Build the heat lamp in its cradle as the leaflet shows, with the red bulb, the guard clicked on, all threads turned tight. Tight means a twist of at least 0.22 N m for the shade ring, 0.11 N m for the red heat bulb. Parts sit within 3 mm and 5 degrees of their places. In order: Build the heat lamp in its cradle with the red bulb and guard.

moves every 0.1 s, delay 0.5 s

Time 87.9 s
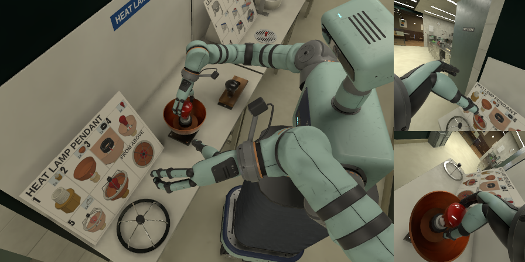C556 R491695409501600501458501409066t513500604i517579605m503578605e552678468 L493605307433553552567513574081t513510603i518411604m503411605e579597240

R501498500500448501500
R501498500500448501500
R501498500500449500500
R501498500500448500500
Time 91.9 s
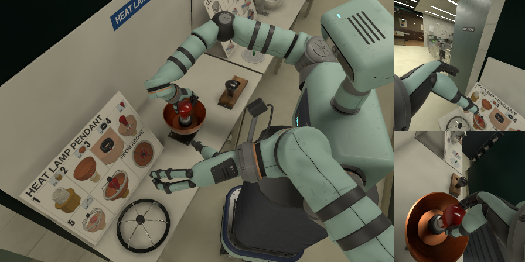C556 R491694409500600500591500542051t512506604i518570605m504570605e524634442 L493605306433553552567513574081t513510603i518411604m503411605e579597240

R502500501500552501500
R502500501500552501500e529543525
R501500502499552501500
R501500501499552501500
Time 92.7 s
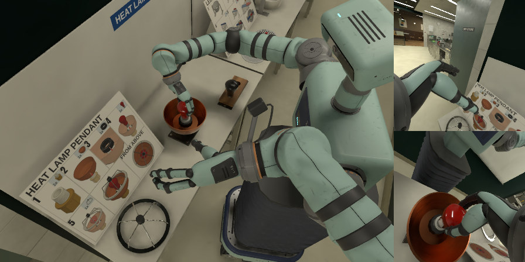C556 R491695409501600501543500410051t514506604i517571605m503570605e542666464 L493605307433553552567513573081t513510603i518411604m503411605e579597240

R501500500500551501500t501515499
R501499500500537501500t500507500i500495500m500498500
R501499500501518501500t500499500i500501500m500501500
R501499500501506501500
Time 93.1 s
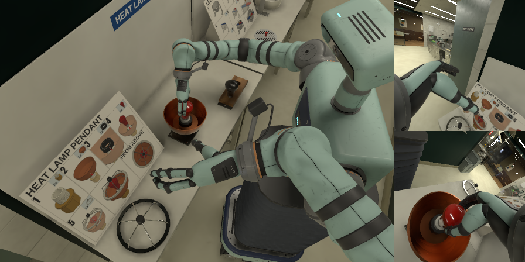C556 R491695409502600500466501406051t514507604i517571605m503570605e553679468 L493605307433553552567513573081t513510603i518411604m503411605e579597240

Rt501498500i500502500m500502500
Rt501498500i500502500m500502500
Rt500496500i500503500m500504500
Rt499495500i500505500m500506500
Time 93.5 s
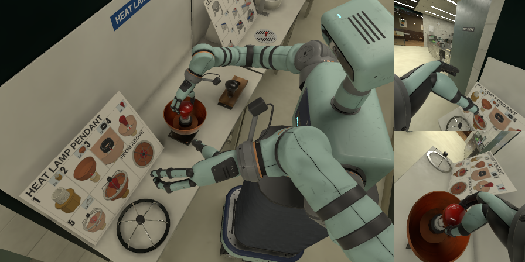C556 R491695409501600499417500443052t514506604i517571605m503571605e557684467 L493605307433553552567513573081t513510603i518411604m503411605e578597240

hold
R501498500500488500500t499498500
R501499500500467500500i501500500
R500499501500453500500
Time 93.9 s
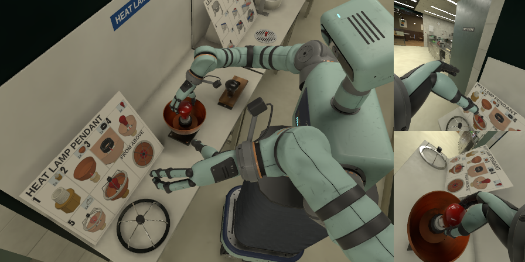C556 R491695409500600500416500446058t514504604i517575605m503574605e557684467 L493605307433553552567513573081t513510603i518411604m503411605e579597240

R500498501500449500500
R500498500499449500500e478477495
R501498500499448500500
R501498500500448500500
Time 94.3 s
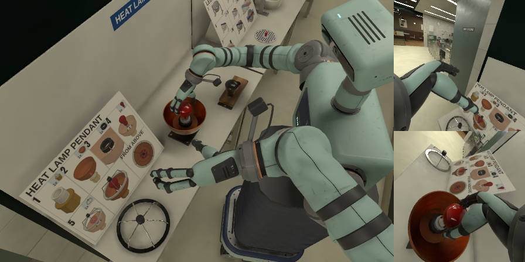C556 R491695409501600500431501428066t513500604i517579605m503579605e556683468 L493605307433553552567513573081t513510603i518411604m503411605e579597240

R501498500500449500500
R501498500500449500500
R500498500500448501500
R500497500500448501500
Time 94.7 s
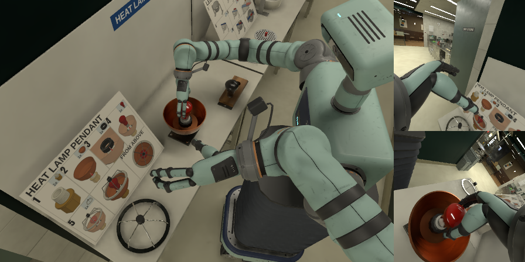C556 R491695409501600500502500400066t513500604i518578605m503579605e547672466 L493605307433553552566513574081t513510603i518411604m503411605e579596240

R501498500500449501500
R502498500501449500500
R502498500501448500500
R501499500500448501500
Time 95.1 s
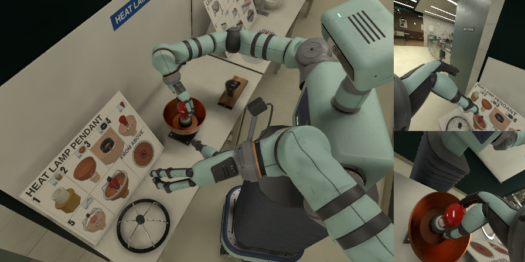C556 R491695409500600500572499431066t513500604i518578605m503579605e534655458 L493605307433553552566513574081t513510603i518411604m503411605e579596240

R501499500500447501500e494474478
R501499501501447501500
R502499501501448501500
R502499501500448500500
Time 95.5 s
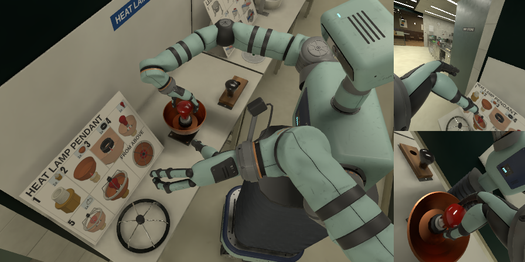C556 R490695409501600499600499502066t513500604i518578605m503579605e525638445 L493605307433553552566513574081t513510603i518411604m503411605e579596240

R501499500500448500500e504484502
R501499501500449500500
R501499501500449500500
R501498501500449500500
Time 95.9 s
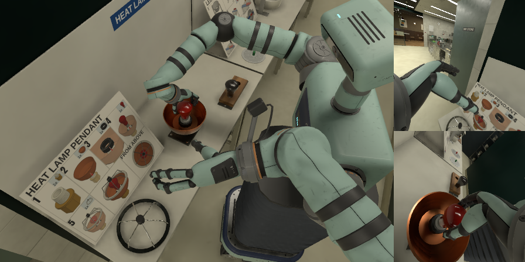C556 R490695409500600500569500572066t513500604i518578605m503579605e524627438 L493605306433553552567513574081t513510603i518411604m503411605e579597240

R501498501499449500500
R502498501499449500500t500505500i500494500m500495500e516495529
R502499501499449501500
R501499501499461501500t500505500i500494500m500495500
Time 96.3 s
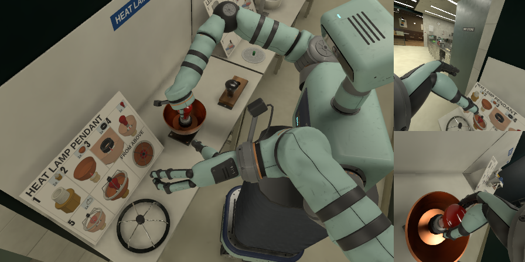C556 R490695409501600500497500600066t513500604i518578605m503579605e527620441 L493605306433553552567513573081t513510603i518411604m503411605e579597240

R501499501499482500500t499505500i500494500m500495500
Rt499505500i500494500m500495500
Rt499500500i500499500m500495500
Rm500495500
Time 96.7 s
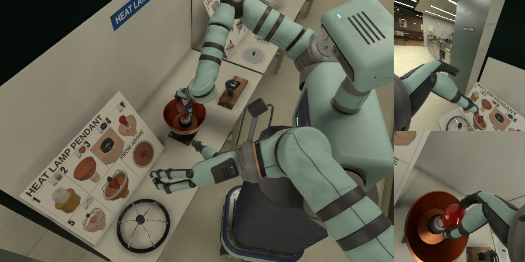C556 R490695409500600500426500568059t513503605i518574605m503575605e534616453 L493605306433553552567513573081t513510603i518411604m503411605e578597240

Rt500503500i500498500m500499500
R501498501500512500500t501511500i500493500m500499500
R501499501500533500500t501518499i499489499m500497499
R501499500501546500500t501519499i499489499m500495499
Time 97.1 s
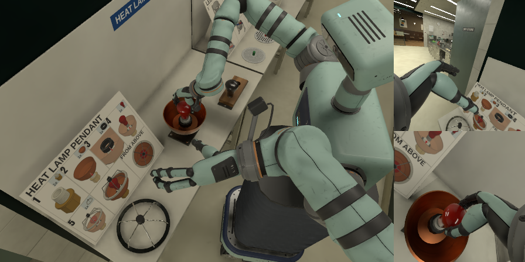C556 R490695409501600500416500555053t513505604i518571605m503570605e536616457 L493605307433553552567513573081t513510603i518411604m503411605e578597240

R501499500501551500500t502519498i499488499
R501499500501552500500
R501499501501552500500
R501499502500552501500e489518484
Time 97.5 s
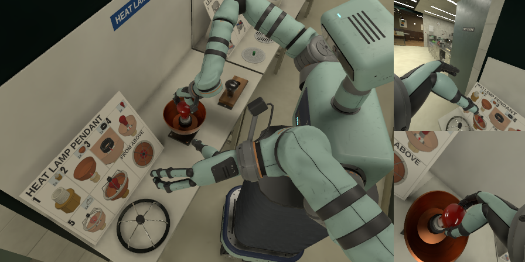C556 R490695409501600499431501573051t512506604i518570605m503569605e533616453 L493605307433553552567513574081t513510603i518411604m503411605e579597240

R501499502500552501500
R502499502500552500500
R502499501500551500500
R502499501500551500500
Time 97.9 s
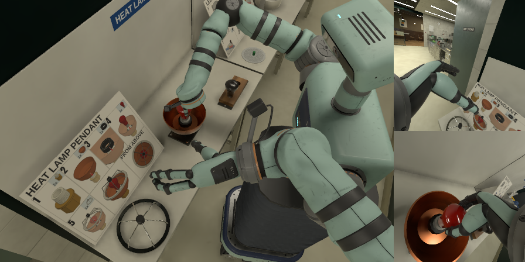C556 R490695409501600500502500600050t512506604i518570605m503569605e527620441 L493605306433553552567513574081t513510603i518411604m503411605e579597240

R501499501500552500500e501526512
R502499501500552500500
R502499502500552500500
R502499502500552500500e511537527
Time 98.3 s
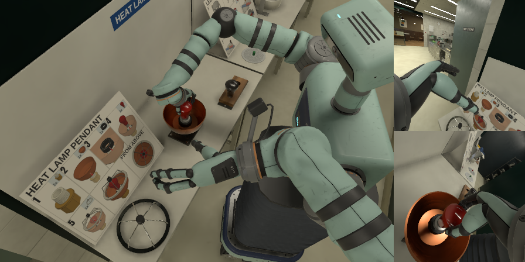C556 R491695409500600500572500570050t512507604i518570605m503569605e524628439 L493605306433553552567513574081t513510603i518411604m503411605e579597240

R502499502500552500500
R502499502500552500500
R502499501499552500500
R501499501499552500500
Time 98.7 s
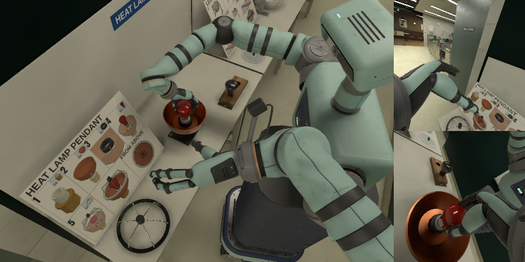C556 R491695409500600500600500499050t512507604i518570605m503569605e526639446 L493605306433553552567513573081t513510603i518411604m503411605e579597240

R501499501500552500500e531541521
R501499501500553500500t504517498m501495499
R501499501499553500500
R501499501499552501500
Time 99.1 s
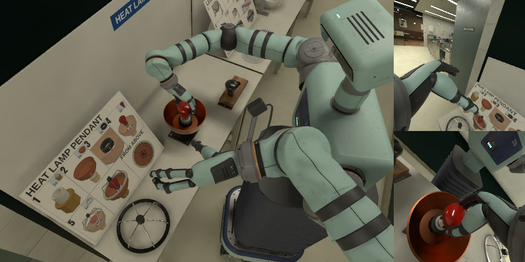C556 R491695409500600501570500429050t512507604i518570605m503569605e535656459 L493605307433553552567513573081t513510603i518411604m503411605e579597240

R501499501500552501500e526529505
R501499501500552500500
R501499501500552500500
R501499500500541501500t501509500i500493500m500497500
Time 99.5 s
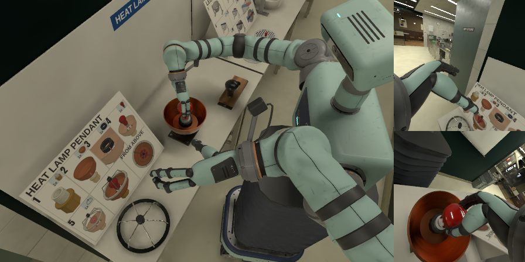C556 R491695409501600501499501400050t513507604i518570605m503569605e548673467 L493605307433553552567513573081t513510603i518411604m503411605e579597240

R501499500500522501500t499500500i500499500m500500501
R501499500500508500500t500499500i500501500m500501500
Rt500499500i500502500m500502500
Rt501498500i500502500m500502499
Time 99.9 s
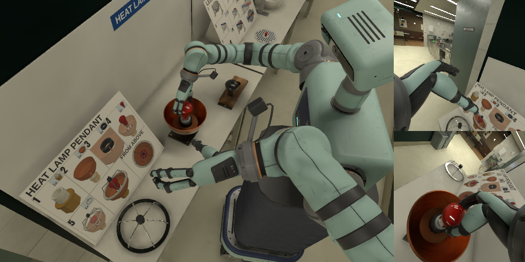C556 R491696409501600500429501430050t514507604i518570605m503569605e557682468 L493605307433553552567513573081t513510603i518411604m503411605e579597240

R502498500t501497500i500502500m500503500
Rt500494500i500506500m500507500
Rt500496500
R501499500500492500500
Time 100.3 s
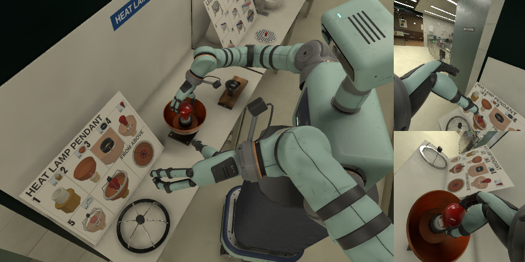C556 R490696409501600500416500446054t513505604i518572605m503571605e557684468 L493605307433553552567513573081t513510603i518411604m503411605e579597240

R501499501500472500500
R501499501500455500500
R500499500499449500500e484483499
R500498500499448500500
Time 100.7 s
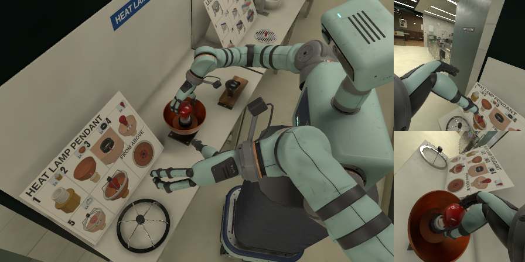C556 R491695409501600500416500445064t513500604i518577606m503577605e557683468 L493605307433553552567513573081t513510603i518411604m503411605e579597240

R500498500499448500500
R501498500500449500500
R501498500500449501500
R501497500500448501500e469465479
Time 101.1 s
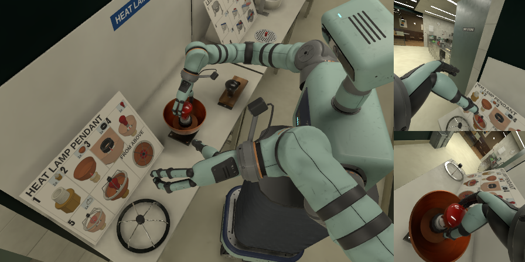C556 R491696409501600500460501408066t513500604i518579606m503579605e553679468 L493605307433553552567513574081t513510603i518411604m503411605e579597240

R501497500500448500500
R501498500500448500500
R501498500500448501500
R501498500501448501500
